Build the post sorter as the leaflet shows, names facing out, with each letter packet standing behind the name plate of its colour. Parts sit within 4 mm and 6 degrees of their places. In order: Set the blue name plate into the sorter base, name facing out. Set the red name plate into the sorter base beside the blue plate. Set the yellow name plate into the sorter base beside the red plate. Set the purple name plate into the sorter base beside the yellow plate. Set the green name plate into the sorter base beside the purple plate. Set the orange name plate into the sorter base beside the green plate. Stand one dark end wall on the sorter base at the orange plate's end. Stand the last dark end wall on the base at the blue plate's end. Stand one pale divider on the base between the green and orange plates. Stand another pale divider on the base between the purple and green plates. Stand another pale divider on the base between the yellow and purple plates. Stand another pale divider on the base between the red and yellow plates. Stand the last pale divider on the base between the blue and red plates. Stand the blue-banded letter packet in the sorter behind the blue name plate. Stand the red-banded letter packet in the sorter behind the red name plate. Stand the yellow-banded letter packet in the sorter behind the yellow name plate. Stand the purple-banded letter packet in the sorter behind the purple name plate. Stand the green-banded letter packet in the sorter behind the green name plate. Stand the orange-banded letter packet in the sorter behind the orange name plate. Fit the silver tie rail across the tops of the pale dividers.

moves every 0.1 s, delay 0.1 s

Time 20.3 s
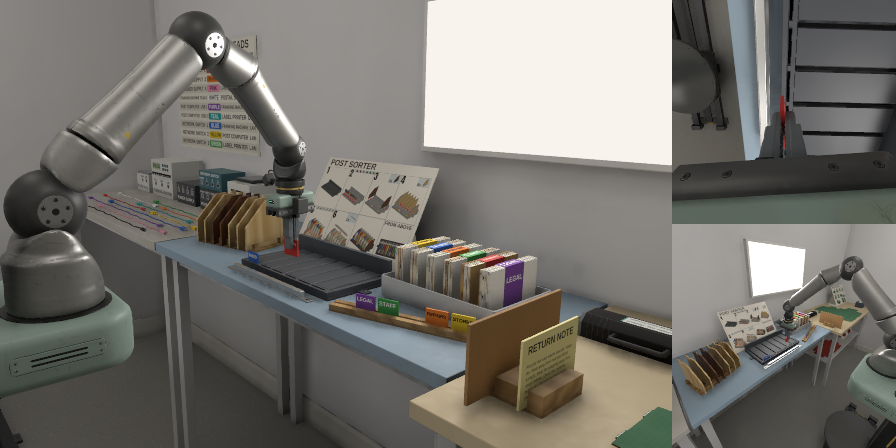C512 R471587583500600500570500571003e438475516

R468502543501505500500
R470506541501505500500
R476516533500504500500
R482525524500503500500
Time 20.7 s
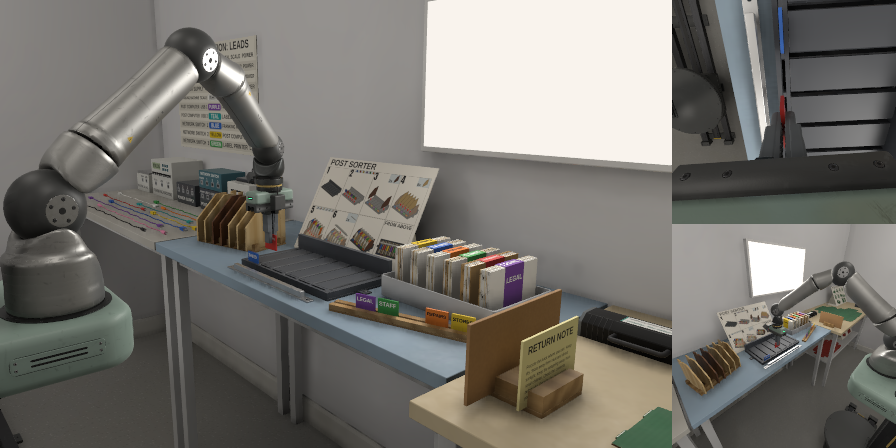C512 R457589601500600500576500565003e432480528

R490525513
R496520505
R500512501
hold
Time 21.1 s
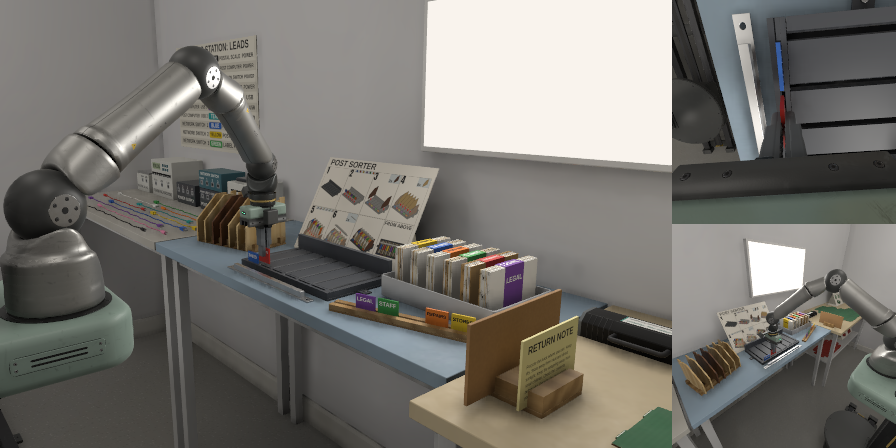C512 R454599606500600500577500564003e432488535

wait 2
R500500500
R500501500
R500503500
R500505500500501500500
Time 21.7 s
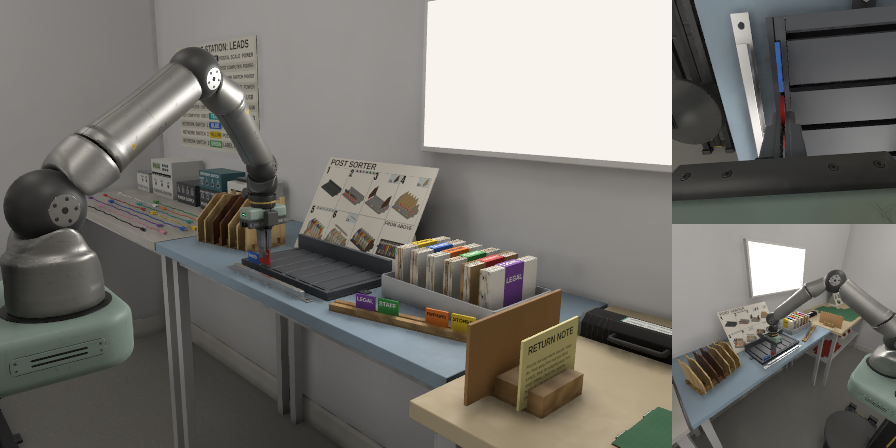C512 R454599606500600500577500564003e432488536

R500506500
R500506500
R500505500
R500505500
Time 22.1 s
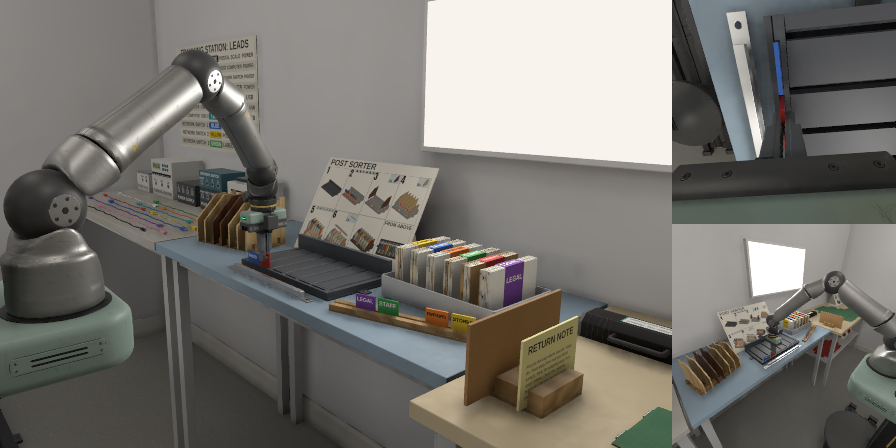C512 R454602606500600500577500563003e432490536

R500505500
R500505500
R500503500
hold
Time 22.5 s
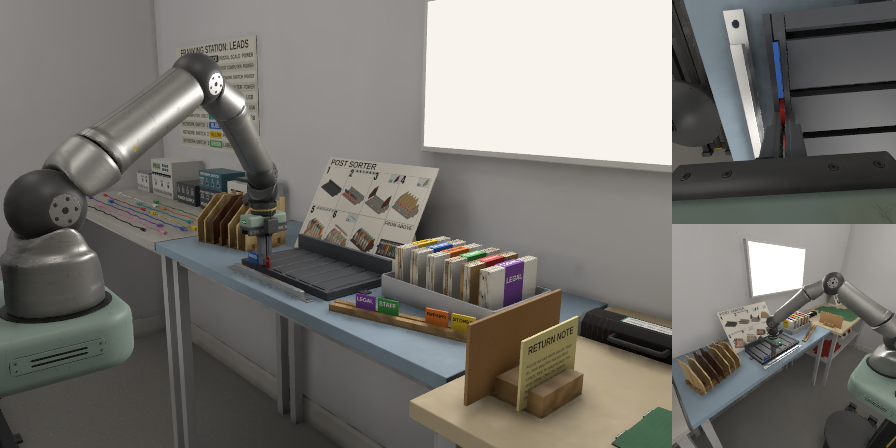C512 R454604606500600500577500563003e432491537

hold
R500500500500500500523
hold
hold
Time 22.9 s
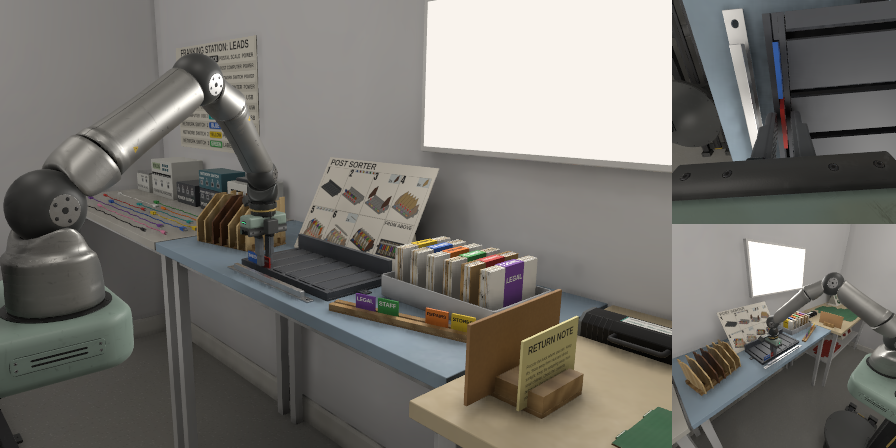C512 R454604606500600500577500563026e432491537

hold
R501496499
R503486498
R508479492500499500500
